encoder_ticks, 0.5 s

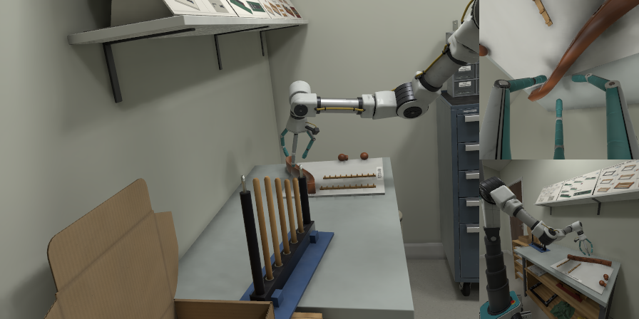R joints 39 31 -31 76 17 -90 -21, 691 -458 94, 26 -35 -90, 80 60 0, 61, tips 0 -37 199, 32 19 199, -32 19 199. Torso joints 459. Base. Camera 188 1163 560, 40 -88 -25, -92 -38 -14
2486,2397,1694,2916,2245,1024,1810,61,0,-37,199,32,19,199,-32,19,199,459,0,0,2048

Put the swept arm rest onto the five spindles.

2480,2390,1687,2891,2238,1053,1815,62,0,-37,199,32,19,199,-32,19,199,459,0,0,2048
